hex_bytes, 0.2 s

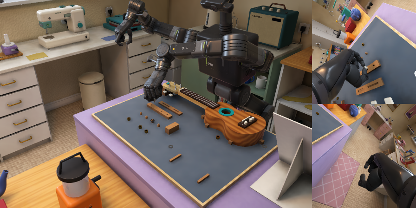R -177 507 1490, 0 100 0, -76 0 -65, 10, tips 18 29 107, 18 65 107, 6 44 74, -10 40 66, -22 39 59. L -11 631 1094, 16 97 -17, 72 0 69, 0, tips 17 -34 106, 19 -56 108, 7 -44 65, -10 -41 58, -21 -40 53. Base. Camera 686, 0 51 86, 100 1 0

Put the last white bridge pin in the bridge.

800800800800800800E3E8008008008008008008008008008008008008008008005BA84D81A7777EC5FEFFF800800800800800800800800800800800800800800800800800800
